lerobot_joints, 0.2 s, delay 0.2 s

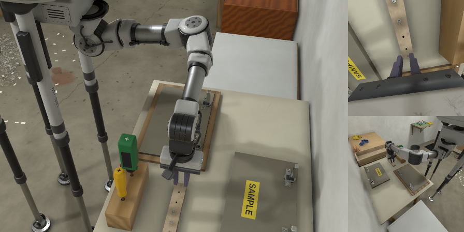R joints -3 102 98 95 78 82 -1, 626 -375 63, 0 1 -100, -100 -1 0, 19. Torso joints 639. Base. Camera 757 -1049 999, -16 70 -70, 98 22 0
{"j1.pos": -2.6, "j2.pos": 102.3, "j3.pos": 97.5, "j4.pos": 94.5, "j5.pos": 78.0, "j6.pos": 82.0, "j7.pos": -0.7, "grip.pos": 17, "t1.pos": 638.6, "forward.pos": 0.0, "left.pos": 0.0, "turn_left.pos": 0.0}

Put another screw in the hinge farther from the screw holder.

{"j1.pos": 10.1, "j2.pos": 99.5, "j3.pos": 99.5, "j4.pos": 80.9, "j5.pos": 79.0, "j6.pos": 82.3, "j7.pos": 0.2, "grip.pos": 17, "t1.pos": 638.6, "forward.pos": -0.2, "left.pos": -0.1, "turn_left.pos": 0.0}
